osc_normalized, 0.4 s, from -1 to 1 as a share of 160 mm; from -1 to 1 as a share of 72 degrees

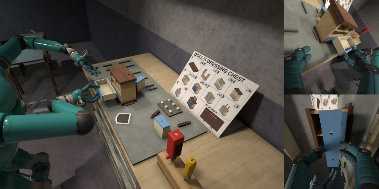R 531 55 99, 98 20 -6, -6 0 -100, 32, tips 0 -23 145, 12 26 146, -12 26 146. L 553 230 127, 46 -76 -46, -45 -65 61, 110, tips 0 64 146, 12 -63 147, -12 -62 147. Base. Camera 392 -797 689, 36 72 -60, 89 -45 0

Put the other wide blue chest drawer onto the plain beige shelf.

[0.093, 0.023, -0.004, -0.001, -0.011, 0.002, 0.73, 0.000, 0.000, 0.000, 0.000, 0.000, 0.000, 0.000, 0.000, 0.000, 0.000, 0.000, 0.000, 0.000, 0.000, 0.000, -0.75, 0.000, 0.000, 0.000, 0.000, 0.000, 0.000, 0.000, 0.000, 0.000, 0.000, 0.000, 0.000]
